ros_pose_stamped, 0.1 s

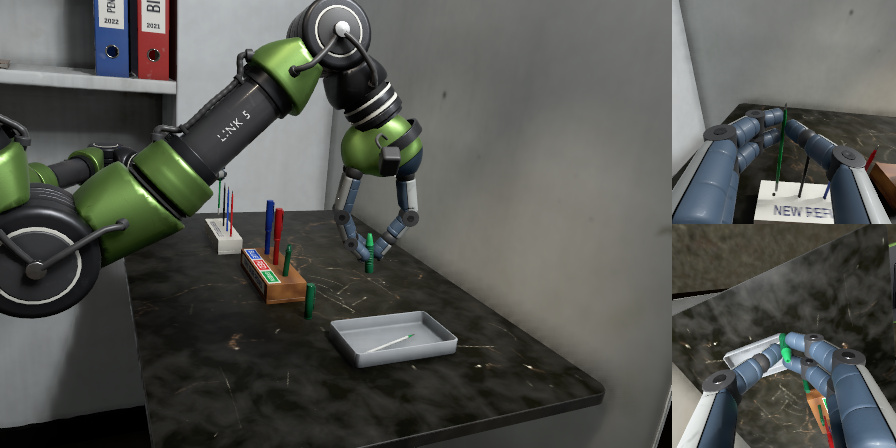R 591 -160 960, 0 0 -100, -98 20 0, 0, tips 0 -9 146, 12 10 147, -12 5 145. L 491 473 904, 100 9 -4, 9 -100 1, 0, tips 0 8 145, 12 -9 146, -12 -9 147. Base. Camera 347 -709 1161, 33 90 -29, 94 -31 9
right_pose: {position: {x: 0.5915, y: -0.1603, z: 0.9598}, orientation: {x: -0.631, y: 0.776, z: -0.001, w: 0.001}}
right_gripper: {position: 0.0000}
right_thumb: {thumb_x: 0.0000, thumb_y: -0.0091, thumb_z: 0.1457}
right_index: {index_x: 0.0115, index_y: 0.0101, index_z: 0.1469}
right_middle: {middle_x: -0.0115, middle_y: 0.0051, middle_z: 0.1454}
left_pose: {position: {x: 0.4907, y: 0.4733, z: 0.9040}, orientation: {x: -0.719, y: -0.034, z: -0.694, w: 0.029}}
left_gripper: {position: 0.0003}
left_thumb: {thumb_x: 0.0000, thumb_y: 0.0085, thumb_z: 0.1453}
left_index: {index_x: 0.0115, index_y: -0.0087, index_z: 0.1464}
left_middle: {middle_x: -0.0115, middle_y: -0.0091, middle_z: 0.1466}
base: {forward: 0.0000, left: 0.0000, turn_left: 0.000}

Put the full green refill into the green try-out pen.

right_pose: {position: {x: 0.5913, y: -0.1607, z: 0.9599}, orientation: {x: -0.631, y: 0.776, z: 0.000, w: 0.001}}
right_thumb: {thumb_x: 0.0000, thumb_y: -0.0057, thumb_z: 0.1437}
right_index: {index_x: 0.0115, index_y: 0.0046, index_z: 0.1445}
right_middle: {middle_x: -0.0115, middle_y: 0.0054, middle_z: 0.1455}
left_pose: {position: {x: 0.4750, y: 0.4377, z: 0.9640}, orientation: {x: -0.812, y: -0.042, z: -0.581, w: 0.033}}
left_gripper: {position: 0.0006}
left_thumb: {thumb_x: 0.0000, thumb_y: 0.0056, thumb_z: 0.1445}
left_index: {index_x: 0.0115, index_y: -0.0057, index_z: 0.1456}
left_middle: {middle_x: -0.0115, middle_y: -0.0068, middle_z: 0.1456}
base: {forward: 0.0000, left: -0.0002, turn_left: 0.000}
